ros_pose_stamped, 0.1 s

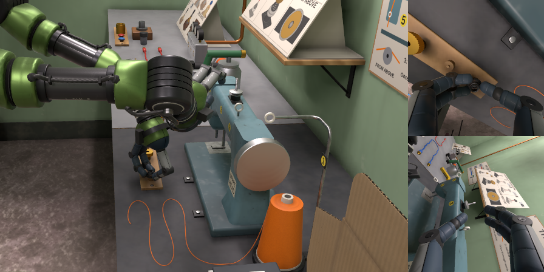R 608 -92 267, 55 83 -5, 20 -7 98, 29, tips 0 -24 145, 12 23 146, -12 23 146. L 499 4 14, 0 0 -100, 55 -83 0, 12, tips 0 15 129, 12 -14 130, -12 -15 131. Base. Camera 413 -1010 618, 18 88 -44, 98 -17 5
right_pose: {position: {x: 0.6078, y: -0.0917, z: 0.2668}, orientation: {x: 0.281, y: 0.668, z: 0.677, w: 0.127}}
right_gripper: {position: 0.0293}
right_thumb: {thumb_x: 0.0000, thumb_y: -0.0237, thumb_z: 0.1455}
right_index: {index_x: 0.0115, index_y: 0.0226, index_z: 0.1463}
right_middle: {middle_x: -0.0115, middle_y: 0.0226, middle_z: 0.1463}
left_pose: {position: {x: 0.4985, y: 0.0043, z: 0.0137}, orientation: {x: 0.957, y: 0.290, z: -0.001, w: 0.002}}
left_gripper: {position: 0.0125}
left_thumb: {thumb_x: 0.0000, thumb_y: 0.0149, thumb_z: 0.1289}
left_index: {index_x: 0.0115, index_y: -0.0141, index_z: 0.1302}
left_middle: {middle_x: -0.0115, middle_y: -0.0152, middle_z: 0.1308}
base: {forward: 0.0000, left: 0.0000, turn_left: 0.000}

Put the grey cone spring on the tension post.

right_pose: {position: {x: 0.6076, y: -0.0916, z: 0.2669}, orientation: {x: 0.281, y: 0.669, z: 0.677, w: 0.127}}
right_gripper: {position: 0.0296}
right_thumb: {thumb_x: 0.0000, thumb_y: -0.0240, thumb_z: 0.1456}
right_index: {index_x: 0.0115, index_y: 0.0230, index_z: 0.1464}
right_middle: {middle_x: -0.0115, middle_y: 0.0230, middle_z: 0.1464}
left_pose: {position: {x: 0.4988, y: 0.0052, z: 0.0260}, orientation: {x: 0.957, y: 0.290, z: 0.000, w: 0.002}}
left_gripper: {position: 0.0000}
left_thumb: {thumb_x: 0.0000, thumb_y: 0.0118, thumb_z: 0.1274}
left_index: {index_x: 0.0115, index_y: -0.0122, index_z: 0.1292}
left_middle: {middle_x: -0.0115, middle_y: -0.0123, middle_z: 0.1294}
